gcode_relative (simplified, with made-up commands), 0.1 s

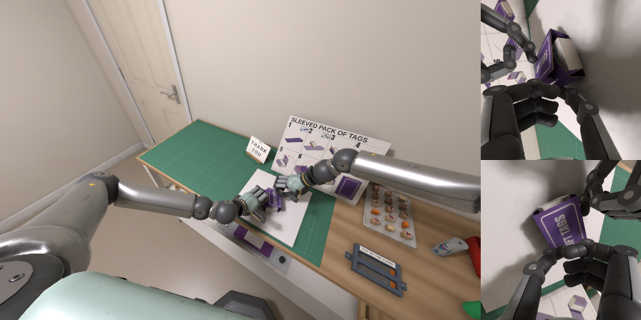R 569 -70 60, 9 49 -86, 18 85 50, 0, tips 0 0 145, 23 11 108, 0 12 109, -23 11 108. L 525 12 41, 66 -46 -60, -49 34 -80, 0, tips 0 0 145, 23 -11 108, 0 -12 109, -23 -11 108. Base. Camera 135 18 667, 70 15 -70, 21 -98 0

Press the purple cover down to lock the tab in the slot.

T1 G91 G1 X-0.2 Y1.0 Z0.0
T2 G91 G1 X0.0 Y0.0 Z0.0 A0.0 B0.0 C0.0 S0.3
